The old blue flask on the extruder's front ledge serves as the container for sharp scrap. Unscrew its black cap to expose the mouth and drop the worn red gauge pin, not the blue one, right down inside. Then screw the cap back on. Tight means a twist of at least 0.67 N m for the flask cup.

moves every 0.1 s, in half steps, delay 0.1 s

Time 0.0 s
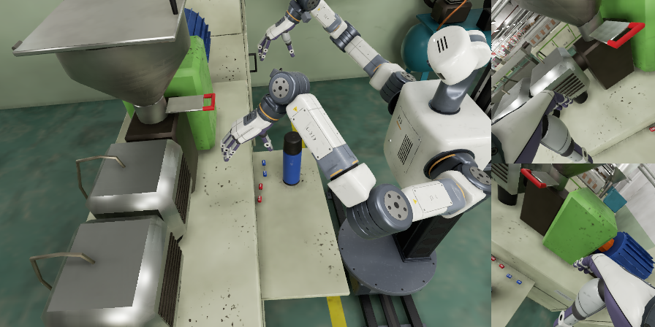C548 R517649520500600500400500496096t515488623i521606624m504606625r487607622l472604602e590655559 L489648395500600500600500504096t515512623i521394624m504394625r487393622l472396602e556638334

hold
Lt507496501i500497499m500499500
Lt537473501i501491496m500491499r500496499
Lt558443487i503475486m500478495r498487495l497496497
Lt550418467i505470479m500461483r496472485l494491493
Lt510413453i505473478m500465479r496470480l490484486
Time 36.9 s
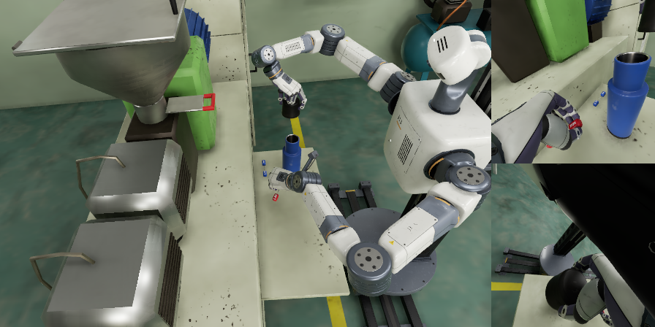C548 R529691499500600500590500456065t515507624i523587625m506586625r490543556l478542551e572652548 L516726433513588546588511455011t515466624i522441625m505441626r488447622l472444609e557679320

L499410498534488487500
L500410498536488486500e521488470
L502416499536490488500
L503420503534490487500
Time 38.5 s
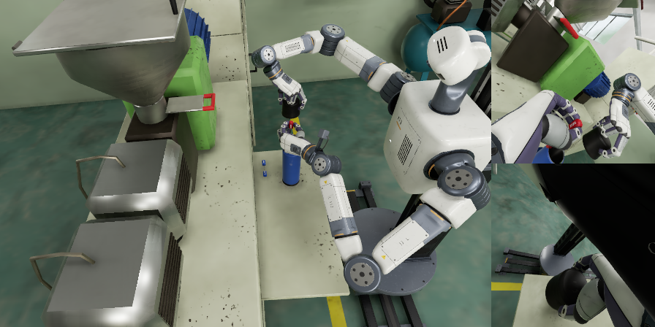C548 R529691499500600500590500456065t515507624i523587625m506586625r490543556l478542551e572652548 L526682460505506600600501494011t515466624i522441625m504441626r488447622l472444609e564719339

L511500525513496497500
hold
Rt502546489m501476495
L500498500500500500500
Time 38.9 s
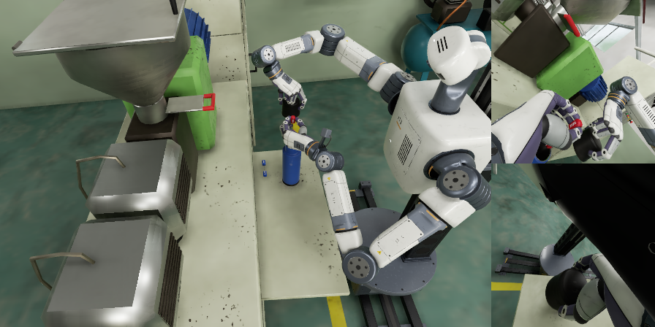C548 R529691499500600500590500456065t514507624i524587626m506586625r490543556l478542551e572652548 L527682463504500600600500496011t515466624i522441625m504441626r488447622l472444609e566724345

hold
L500502500
L500514500
L502526500
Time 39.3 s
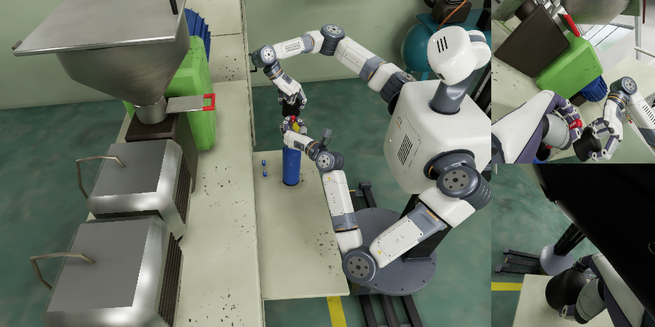C548 R529691499500600500590500456065t513507624i524587626m507587625r490543556l478542551e572652548 L527683463504500600600500496011t515466624i522441625m504441626r488447622l472444609e567725345

L502538500500500498500
L502544500
L500542500
L500534500
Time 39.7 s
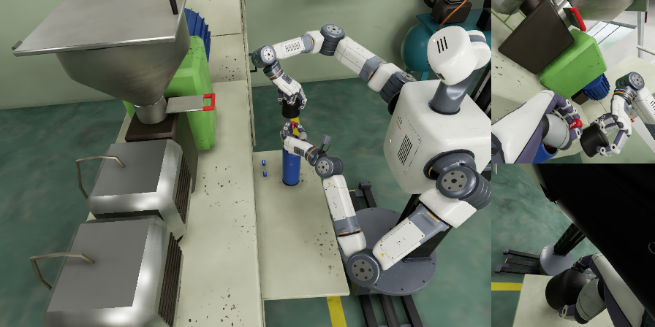C548 R529691499500600500590500456065t513507624i524587626m507587625r490543556l478542551e572652548 L527691463504500600600499496011t515466624i522441625m504441626r488447622l472444609e572729344

Rt505546489i497475497 L500520500
hold
hold
hold
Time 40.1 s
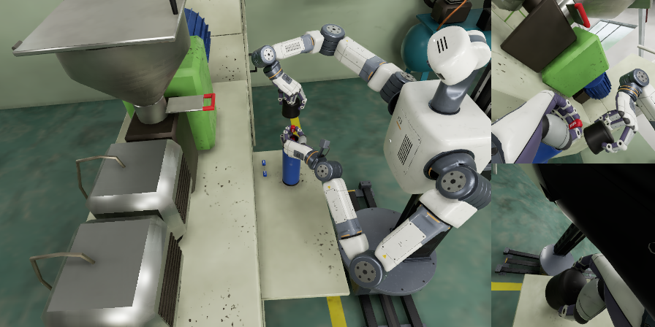C548 R529691499500600500590500456065t514507624i524587626m507587625r490543556l478542551e572652548 L527693463504500600600499496011t515466624i522441625m504441626r488447622l472444609e573731344

Lt501491498i499506498m500505498
L500500500500500502500t500501500i500501500m500501500
Lt500502500i500498500m500498500r500498500l500498500
L500500500500500500500t500503500i500496500m500495500r500495500l500495500e497496497
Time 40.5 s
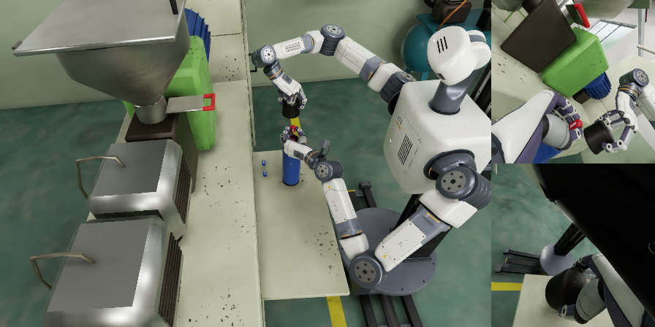C548 R529691499500600500590500456065t514507624i524587626m507587625r490543556l478542551e572652548 L527693463504500600600500496014t515469624i522440626m504440626r488446622l472444609e573731344

Lt500509500i500489500m500489500r500483500l499486500e497496497
L500500498t500521500i500478500m500481500r500472500l501479501
L498500489t500530500i500470500m500470500r500467500l500471499
L500500475t500530500i499472500m500474500r500474500l500473497
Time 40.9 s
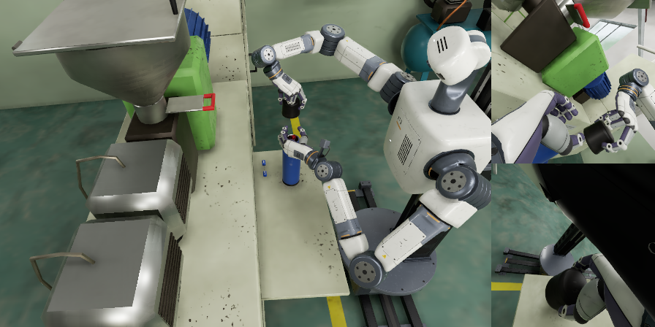C548 R529691499500600500590500456065t514507624i524587626m507587625r490543556l478542551e572652548 L527693462504500600600500496055t515488625i522418626m504419626r488418622l472421610e573730343

L499500451i499483500m500479499r500481499l501482495
L497504432498500501500i500491499r500489499l501490496
Rt505546488 L496528429491502502500l500494497e521464417
L497556442483502502500l499495498e516458422
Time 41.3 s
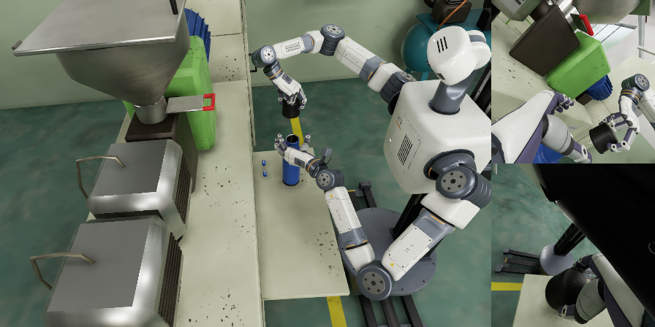C548 R529691499500600500590500456065t515507624i524587626m507587625r490543556l478542551e572652548 L527696451504503600600500496094t515508624i521399626m504399625r488399622l473401605e577726330

L498582467475504500500i500499500r500499500e509464445
R500500498 L496594491469504501500l500499500e496474472
R500500490500496502500 L495600503467504502500
R502500474499490504500 L497600503467504502500
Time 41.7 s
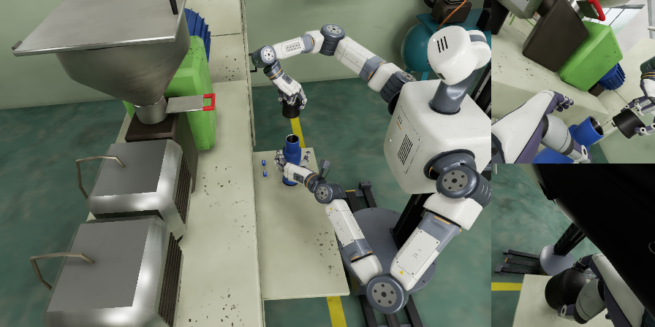C548 R529691498500600500590500457065t516507625i524587626m507586625r490543556l478542551e572652548 L526715447506523597600501494095t515508624i521398625m504399625r488398621l472399604e577720323

R504500449498480508500 L499600504467506502500
R505500427497472512500 L498598510467506502500
R505500415496468516500e467482466 L500582535473504502500e473504537
R507500409496466516500e462478458 L504562561482502500500e472520557
